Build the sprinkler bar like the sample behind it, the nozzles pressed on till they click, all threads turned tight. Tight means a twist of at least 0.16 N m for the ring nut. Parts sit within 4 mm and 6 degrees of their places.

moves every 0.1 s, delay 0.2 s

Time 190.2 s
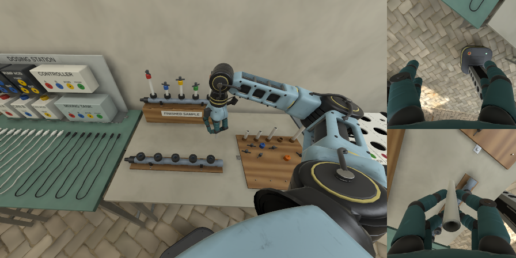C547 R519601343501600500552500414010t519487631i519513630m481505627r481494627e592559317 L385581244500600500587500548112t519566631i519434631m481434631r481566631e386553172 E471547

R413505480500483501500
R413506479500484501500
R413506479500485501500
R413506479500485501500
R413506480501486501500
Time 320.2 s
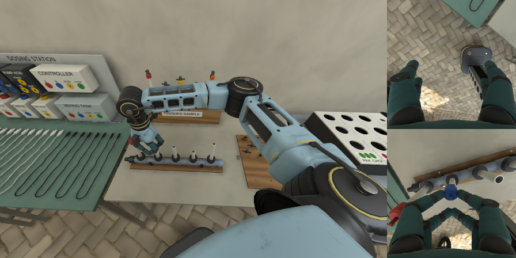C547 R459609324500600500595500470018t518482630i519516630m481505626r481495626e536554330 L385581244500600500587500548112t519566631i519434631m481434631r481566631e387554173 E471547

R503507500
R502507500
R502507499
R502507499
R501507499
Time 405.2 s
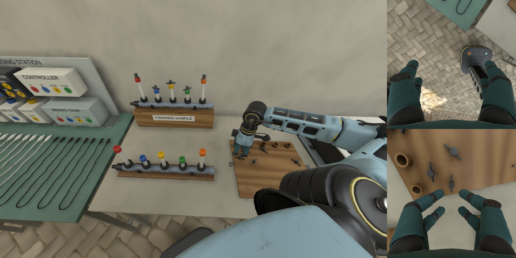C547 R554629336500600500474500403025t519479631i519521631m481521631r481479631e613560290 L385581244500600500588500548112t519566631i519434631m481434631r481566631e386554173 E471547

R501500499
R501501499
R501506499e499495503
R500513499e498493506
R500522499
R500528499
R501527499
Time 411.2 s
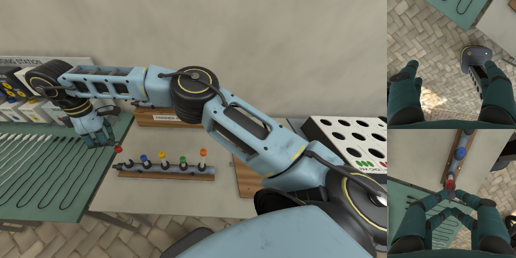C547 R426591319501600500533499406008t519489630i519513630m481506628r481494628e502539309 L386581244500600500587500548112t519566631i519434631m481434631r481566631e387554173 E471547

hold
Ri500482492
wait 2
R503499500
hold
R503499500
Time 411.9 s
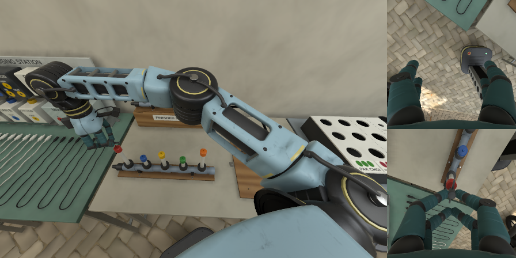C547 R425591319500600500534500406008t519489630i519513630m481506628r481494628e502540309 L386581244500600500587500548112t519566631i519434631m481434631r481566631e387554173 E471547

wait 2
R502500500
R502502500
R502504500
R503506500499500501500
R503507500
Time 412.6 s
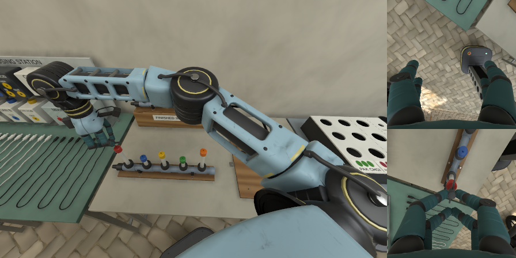C547 R426591319500600500534500406008t519489630i519513630m481506628r481494628e502540309 L386581244500600500587500548112t519566631i519434631m481434631r481566631e387554173 E471547

R502507500
R502507500
R502507500
R502507500
R502507499
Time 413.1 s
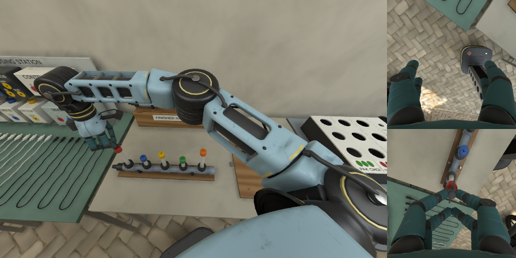C547 R426594319500600499534499406008t519489630i519513630m481506628r481494628e503541310 L386581244500600500588500548112t519566631i519434631m481434631r481566631e387554173 E471547

R502507499
R502507499
R502505500
R501503500
R502499500
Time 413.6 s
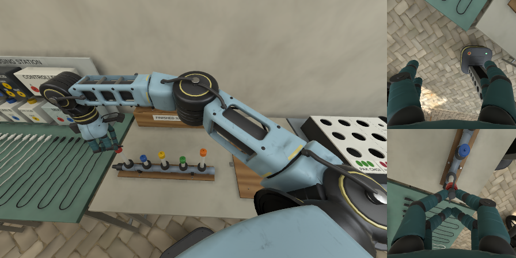C547 R426597319500600499534499406008t519489630i519513630m481506628r481494628e503543311 L386581244500600500587500548112t519566631i519434631m481434631r481566631e387554173 E471547

hold
R501499500
hold
hold
hold
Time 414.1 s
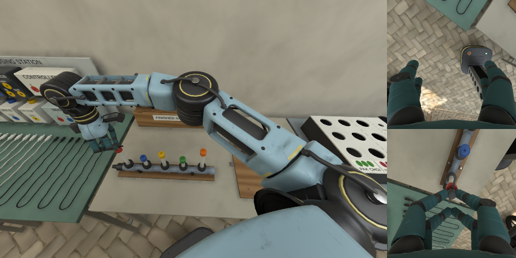C547 R426597319500600499533499406008t519489630i519513630m481506628r481494628e503543311 L386581244500600500587500548112t519566631i519434631m481434631r481566631e387554173 E471547

Rt500506498i500488495m500494497r500506497
Rt500501499i500497499m500499499r500501499
Rt500499500i500502500m500502500r500498500
Rt500497500i500504500m500503500r500497500
Rt500494500i500507500m500508501r500492501
Rt500492500i500507500m500510502r500490502
Rt500495500i500504500m500510502r500491502
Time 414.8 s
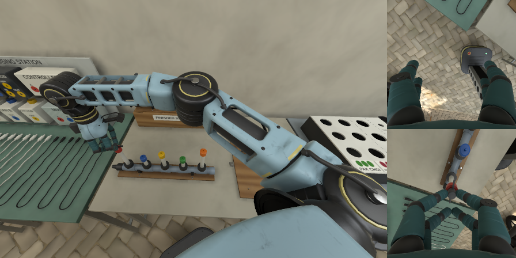C547 R426597319500600499534499406013t519487630i519515631m481508628r481492628e503543311 L386581244500600500587500548112t519566631i519434631m481434631r481566631e387554173 E471547

Rt500497501m500507502r500493502
hold
Rm500503501r500497501
hold
hold
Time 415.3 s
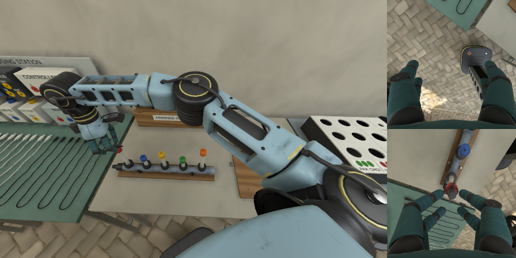C547 R426597319500600499534499406026t519479631i519521631m481520631r481480631e503543311 L386581244500600500587500548112t519566631i519434631m481434631r481566631e387554173 E471547

R502493499
R505485500
R520475502500499500500
R538471505500498500500
R558479511500497500500
R573491516500496500500
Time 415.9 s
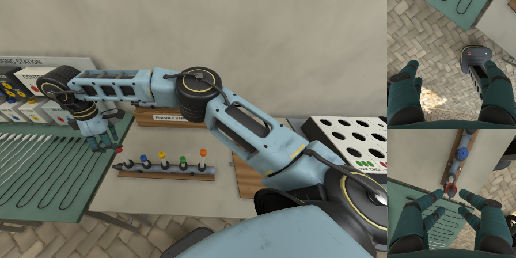C547 R429593320500600499534500406026t519479631i519521631m481521631r481479631e505541312 L386581244500600500587500548112t519566631i519434631m481434631r481566631e387554173 E471547

R581503519500496499500
R585509520499495499500
R586512520499495499500
R586513519499495499500
R586513518500495499500
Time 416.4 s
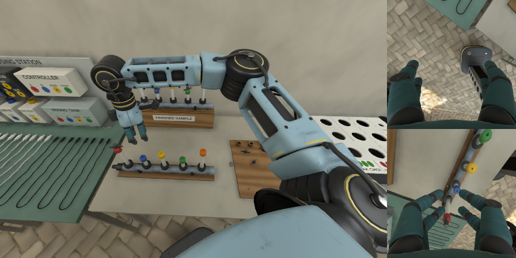C547 R453590326499600500538501408026t519479631i519521631m481521631r481479631e530537326 L386581244500600500588500548112t519566631i519434631m481434631r481566631e387554173 E471547

R586513516500494499500
R587514513500494499500
R587514509500494499500e580513482
R587514505499494498500e579514474
R587514502499494498500
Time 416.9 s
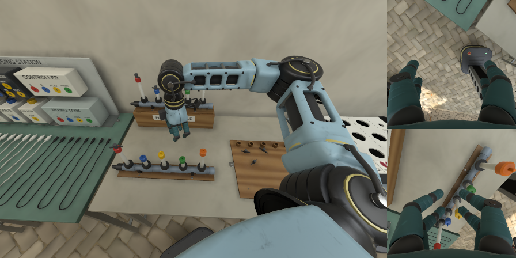C547 R489596333498600500546501411026t519479631i519521631m481521631r481479631e563541329 L385581244500600500587500548112t519566631i519434631m481434631r481566631e387554172 E471547

R587514498499494499500
R587514494500494499500
R587515491500494499500
R586516488500495499500
R585519486500495498500
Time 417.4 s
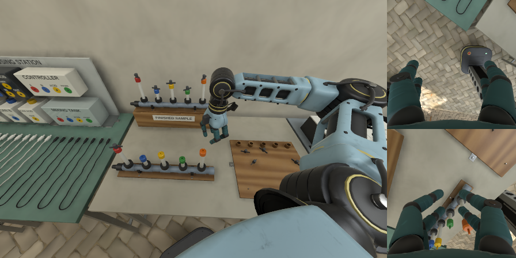C547 R523601334499600500553501415026t519479631i519521631m481521631r481479631e595548315 L385581244500600500587500548112t519566631i519434631m481434631r481566631e386554173 E471547

R583524485500495498500e542525419
R580532485500495498500e531523419
R574540486500495499500
R562547489
R548551492500497499500
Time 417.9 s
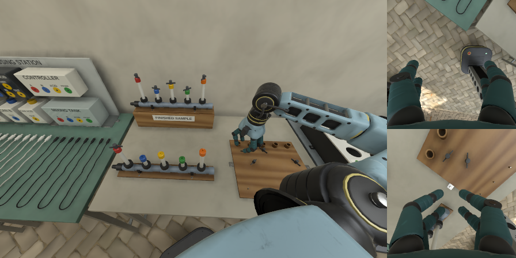C547 R552609330499600500558501419026t519479631i519521631m481521631r481479631e615558285 L385581244500600500587500548112t519566631i519434631m481434631r481566631e386554173 E471547

R531546495
R518537496e501501489
R509523498e500501497
hold
hold
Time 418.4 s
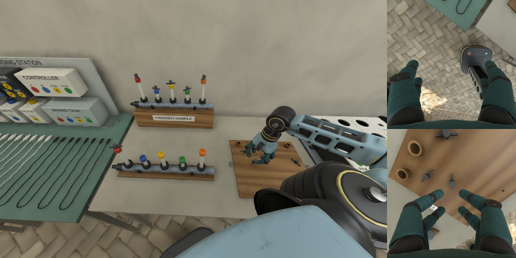C547 R570627327499600500561500421026t519479631i519521631m481521631r481479631e618560269 L385581244500600500587500548112t519566631i519434631m481434631r481566631e386554173 E471547

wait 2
R500500499
hold
R499500499
R498500498
hold
R499500499
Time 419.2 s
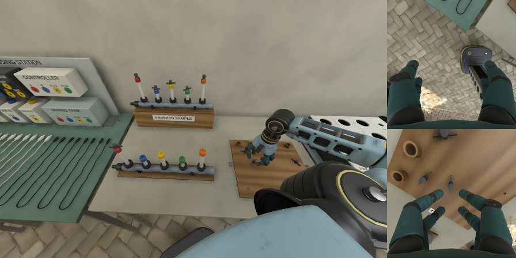C547 R571630327500600500561500421026t519479631i519521631m481521631r481479631e618560268 L385581244500600500587500548112t519566631i519434631m481434631r481566631e386554173 E471547

hold
hold
R500506499
R500513499
R500523499
R500528500
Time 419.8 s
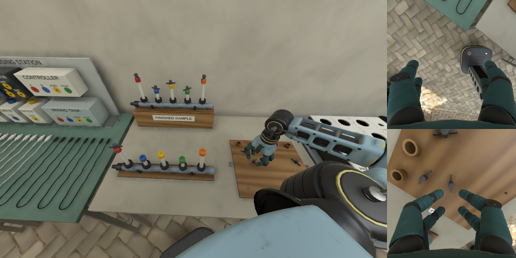C547 R570631327500600500561500421026t519479631i519521631m481521631r481479631e618560269 L385581244500600500587500548112t519566631i519434631m481434631r481566631e386554173 E471547

R500527499e499500509
R501521499e498503507
R501513499
hold
hold
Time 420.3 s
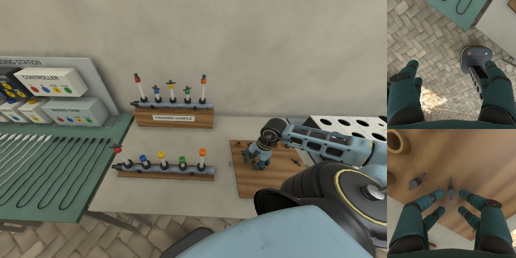C547 R570640327500600500561500421026t519479631i519521631m481521631r481479631e618560272 L385581244500600500587500548112t519566631i519434631m481434631r481566631e386554173 E471547

Rt500505500i500495501m500495500r500505500
Ri500490501
Rt500506500i500496500m500495500r500505500
Rt500506500i500494500m500495500r500505500
Rt500505500m500495500r500505500
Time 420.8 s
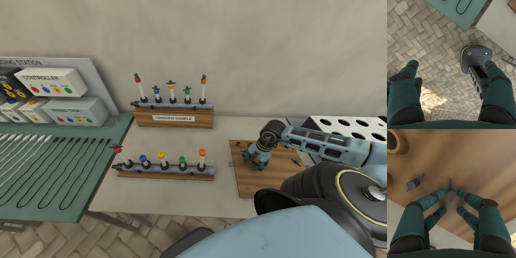C547 R570642327500600500561500421016t519483631i519515631m481517631r481483631e618560273 L385581244500600500587500548112t519566631i519434631m481434631r481566631e386554173 E471547

Rt500503499i500495499m500496499r500504499
Rt500506497i500488495m500491496r500509496
Rt500510495i500482491m500486493r500514493
Rt500510495r500513494
Rt500508497i500486494m500494497r500507497
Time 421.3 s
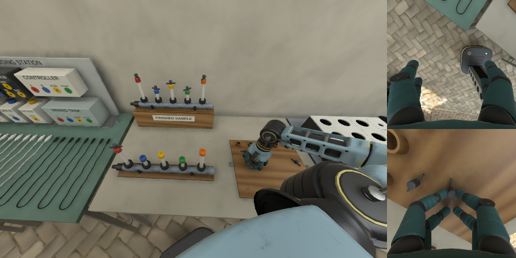C547 R570642327500600500561500421009t519487631i519512631m481508629r481492629e618560273 L385581244500600500587500548112t519566631i519434631m481434631r481566631e386554173 E471547

Rt500504499i500492497m500499500r500501500
Rt500503499i500493498m500501501r500499501
Rr500499500
Rt500504498i500493497
hold
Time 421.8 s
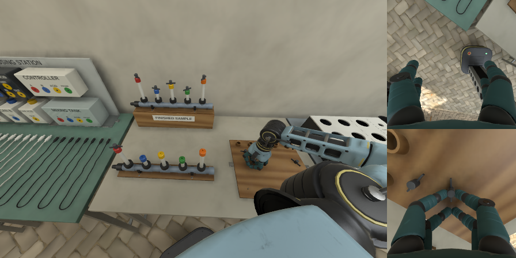C547 R570642327500600500561500421009t519487631i519512631m481507629r481493629e618560273 L385581244500600500588500548112t519566631i519434631m481434631r481566631e386554173 E471547

R500498499
R500493499
R498484500
R491467502500499500500
R480452506500497500500
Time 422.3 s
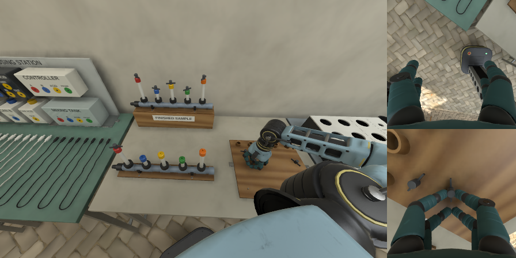C547 R570641327500600500561500421009t519487630i519512631m481508629r481492629e618560272 L385581244500600500587500548112t519566631i519434631m481434631r481566631e386554173 E471547

R462448512500495500500t500505498i500492497m500499499r500502499e494501530
R447452518500494500500t500506498i500490496m500497498r500504498
R435460524500493500500t500507498i500489495m500495498r500505498
R428468528500492500500t500508497i500487494m500494497r500506497
R424474528500491500500t500509496i500485493m500493496r500507496
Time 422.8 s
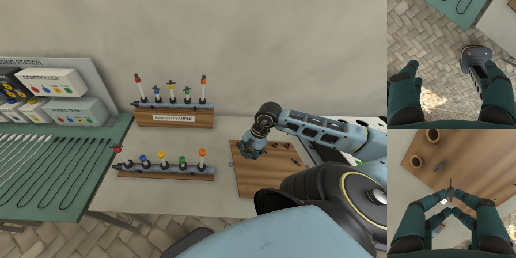C547 R558623331500600500565500424009t519487630i519512631m481507628r481493628e616560279 L385581244500600500587500548112t519566631i519434631m481434631r481566631e386554173 E471547

R422477526500491500500t500510496i500484493m500491496r500509496
R420478522500490501500
R418479516500490501500
R417479508500489501500e433478551
R417479500501489501500e431478542
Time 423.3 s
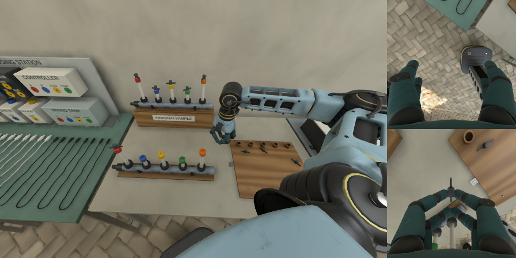C547 R532614341501600500573499432007t519488630i519511630m481506628r481494628e600552309 L385581244500600500588500548112t519566631i519434631m481434631r481566631e386554173 E471547

R418479490501489501500e432478533
R420479481501489501500
R422479472500489501500
R424480465500489502500
R426481460500490502500
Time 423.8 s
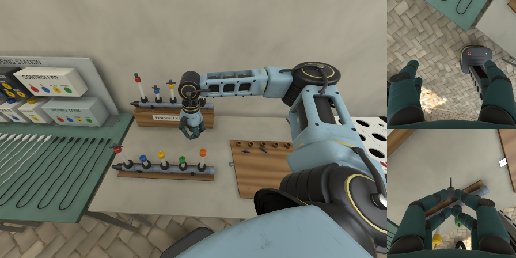C547 R499606341501600500582499443007t519488630i519511630m481506628r481494628e573543326 L385581244500600500587500548112t519566631i519434631m481434631r481566631e386554173 E471547

R428482457500491502500
R428486456500492501500
R429492457500492501500e428494490
R435504462500493501500e432499486
R444516469500494501500
